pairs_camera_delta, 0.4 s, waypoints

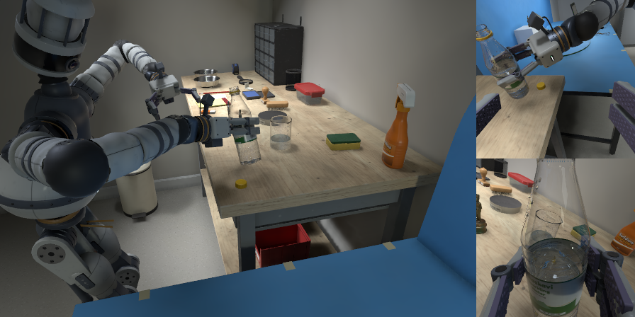R 19 -87 882, 71 -10 70, 70 -1 -71, 59. L -176 -151 939, 48 62 -63, -88 37 -31, 120. Camera 1352, -3 -89 -45

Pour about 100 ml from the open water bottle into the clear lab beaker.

R: position x=-74 y=+9 z=-12 rotation rx=+9.3 ry=-14.4 rz=+4.0 grip=-9 | L: position x=+48 y=+82 z=-6 rotation rx=-7.5 ry=-6.8 rz=+2.2 grip=-6
